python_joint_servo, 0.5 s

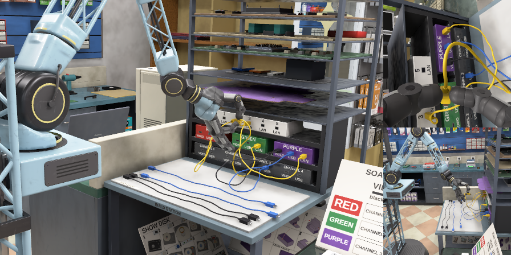R joints -9 31 -4 126 -132 40 -27, 781 -58 248, 75 -41 -52, -52 12 -85, 7, tips 0 -18 158, 30 95 176, 0 13 160, -30 95 177. Torso joints 629. Base. Camera -443 -998 579, 71 67 -23, 69 -72 3
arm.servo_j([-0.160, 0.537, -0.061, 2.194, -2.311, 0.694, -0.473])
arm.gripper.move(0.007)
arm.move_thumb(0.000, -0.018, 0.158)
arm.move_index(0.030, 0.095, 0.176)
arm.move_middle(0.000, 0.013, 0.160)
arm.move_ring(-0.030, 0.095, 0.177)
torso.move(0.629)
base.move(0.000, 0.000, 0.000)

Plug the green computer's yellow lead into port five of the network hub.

arm.servo_j([-0.233, 0.661, -0.073, 2.107, -2.183, 0.958, -0.391])
arm.gripper.move(0.000)
arm.move_thumb(0.000, -0.001, 0.148)
arm.move_middle(0.000, -0.013, 0.142)
